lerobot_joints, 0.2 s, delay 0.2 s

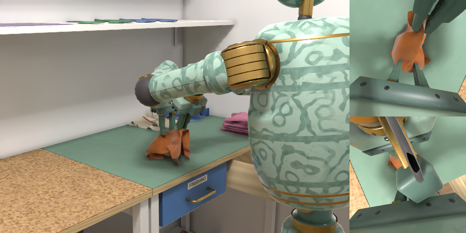R joints 72 -7 -77 89 85 -132 135, 470 98 929, 42 -3 -91, -7 -100 0, 7. L joints 79 17 -74 72 108 -115 -93, 561 91 892, -1 -1 -100, 6 100 -1, 30. Torso joints 307. Base. Camera -598 1001 1312, 75 -61 -24, -63 -78 0
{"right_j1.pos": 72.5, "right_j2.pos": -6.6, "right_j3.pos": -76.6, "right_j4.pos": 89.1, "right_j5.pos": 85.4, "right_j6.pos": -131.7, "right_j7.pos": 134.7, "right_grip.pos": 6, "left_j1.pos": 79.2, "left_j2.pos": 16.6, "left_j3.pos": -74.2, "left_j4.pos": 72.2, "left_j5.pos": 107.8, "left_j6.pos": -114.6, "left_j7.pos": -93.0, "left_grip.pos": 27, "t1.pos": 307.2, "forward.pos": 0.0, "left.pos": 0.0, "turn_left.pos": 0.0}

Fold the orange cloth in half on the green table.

{"right_j1.pos": 72.5, "right_j2.pos": -6.6, "right_j3.pos": -76.6, "right_j4.pos": 89.1, "right_j5.pos": 85.4, "right_j6.pos": -131.7, "right_j7.pos": 134.6, "right_grip.pos": 5, "left_j1.pos": 79.6, "left_j2.pos": 16.8, "left_j3.pos": -74.2, "left_j4.pos": 72.6, "left_j5.pos": 108.5, "left_j6.pos": -115.1, "left_j7.pos": -92.5, "left_grip.pos": 27, "t1.pos": 307.2, "forward.pos": 0.1, "left.pos": -0.1, "turn_left.pos": 0.0}
